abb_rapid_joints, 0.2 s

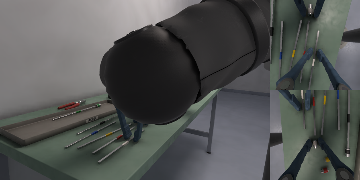R joints 58 22 -73 96 99 -100 3, 488 10 817, -2 26 -97, 100 9 0, 26. L joints 50 44 -66 112 101 -102 0, 454 149 816, -1 -21 -98, -100 3 0, 17. Camera 189 665 1067, 44 -88 -18, -89 -46 4
T_ROB_R: MoveAbsJ [57.9,22.1,-72.8,95.7,98.5,-99.6,2.9], vmax, fine, tool0;
T_ROB_R: g_MoveTo 25.8;
T_ROB_L: MoveAbsJ [50.4,44.1,-65.8,111.6,100.5,-102.1,0.3], vmax, fine, tool0;
T_ROB_L: g_MoveTo 16.8;

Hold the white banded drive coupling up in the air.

T_ROB_R: MoveAbsJ [57.9,22.1,-72.8,95.7,98.6,-99.6,2.9], vmax, fine, tool0;
T_ROB_R: g_MoveTo 0.0;
T_ROB_L: MoveAbsJ [50.0,44.1,-65.8,111.3,100.1,-101.8,-0.1], vmax, fine, tool0;
T_ROB_L: g_MoveTo 8.8;
